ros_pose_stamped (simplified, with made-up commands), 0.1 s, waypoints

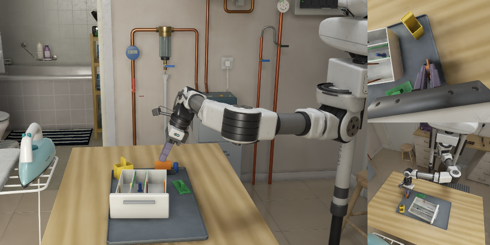R 738 -218 64, 41 -3 -91, -6 -100 1, 9. Camera 850 1208 604, -12 -95 -28, -99 12 1
pose: {position: {x: 0.7377, y: -0.2175, z: 0.0637}, orientation: {x: 0.977, y: -0.027, z: 0.209, w: 0.012}}
gripper: {position: 0.0091}

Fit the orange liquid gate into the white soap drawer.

pose: {position: {x: 0.7374, y: -0.2178, z: 0.0644}, orientation: {x: 0.978, y: -0.026, z: 0.206, w: 0.011}}
gripper: {position: 0.0071}
